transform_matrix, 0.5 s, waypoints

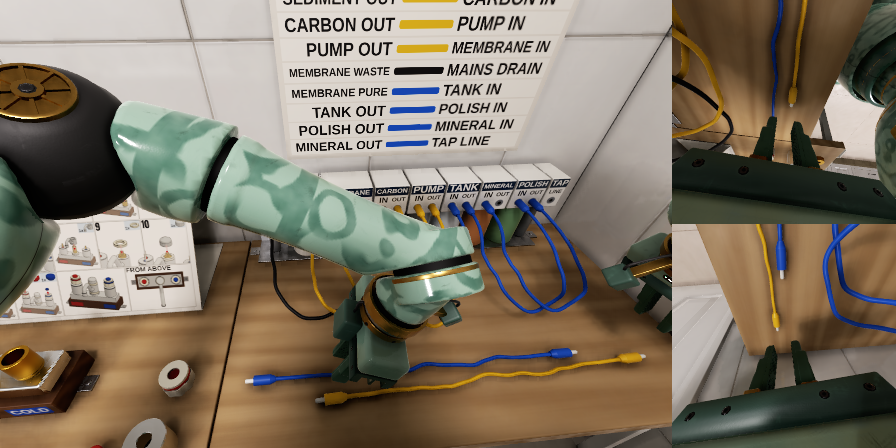R 407 -495 120, 5 -34 -94, 98 17 -1, 21. L 385 -31 100, 4 38 -92, -99 12 0, 21. Base. Head -5 39. Camera 201 -7 490, 77 -6 -63, -8 -100 0
right matrix: -0.169 0.985 0.046 0.407 0.925 0.174 -0.337 -0.495 -0.340 -0.014 -0.940 0.120; gripper: 0.021
left matrix: -0.107 -0.993 0.043 0.385 -0.918 0.115 0.379 -0.031 -0.382 0.002 -0.924 0.100; gripper: 0.021
base: 0.000 0.000 0.000
head: -0.082 0.681

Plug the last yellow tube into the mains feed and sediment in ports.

right matrix: -0.033 0.999 -0.003 0.397 0.923 0.030 -0.384 -0.507 -0.384 -0.016 -0.923 0.046
left matrix: 0.038 -0.999 -0.017 0.375 -0.922 -0.042 0.385 -0.033 -0.385 0.001 -0.923 0.047
head: -0.084 0.684
